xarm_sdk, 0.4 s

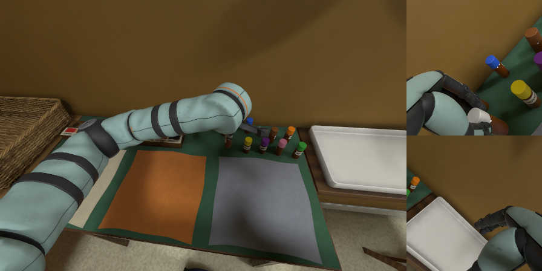R 423 -369 257, 0 0 -100, 100 0 0, 81, tips 13 -10 103, 18 89 104, 3 90 105. L 544 19 96, 0 0 -100, -100 0 0, 14, tips 12 -24 104, 19 -50 106, 4 -53 105. Base. Head 12 34. Camera 217 16 467, 63 17 -76, 19 -98 -5
right.set_servo_cartesian([422.6, -368.9, 257.3, -179.9, -0.1, 90.0])
right.set_gripper_position(850)
right.move_thumb(12.6, -10.3, 103.3)
right.move_index(17.8, 89.0, 104.3)
right.move_middle(3.4, 89.6, 105.3)
left.set_servo_cartesian([543.8, 19.2, 96.0, -179.8, 0.1, -90.1])
left.set_gripper_position(152)
left.move_thumb(12.3, -24.4, 104.2)
left.move_index(18.9, -49.9, 105.9)
left.move_middle(3.9, -53.0, 105.4)
base.move(0.0, 0.0, 0.0)
head.move(11.6, 34.3)

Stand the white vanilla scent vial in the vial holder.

right.set_servo_cartesian([422.5, -369.0, 257.3, -179.9, -0.1, 90.0])
left.set_servo_cartesian([551.3, 68.3, 152.2, -180.3, 0.0, -89.5])
left.set_gripper_position(6)
left.move_thumb(14.8, -37.9, 100.2)
left.move_index(17.6, -40.2, 102.6)
left.move_middle(3.9, -48.3, 103.6)
base.move(0.3, 0.0, 0.0)
